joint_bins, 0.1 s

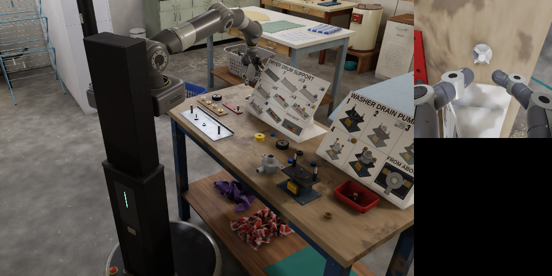R joints 14 74 27 47 -50 77 7, 802 -38 118, -1 0 -100, 94 -35 -1, 24, tips 0 -25 175, 30 122 159, 0 23 178, -30 125 156. Torso joints 924. Base. Camera -867 -898 866, 70 49 -51, 56 -83 -2

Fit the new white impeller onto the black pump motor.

127 132 127 125 128 126 128 41 128 128 128 128 128 128 128 128 128 128 128 128 128 128 128 128
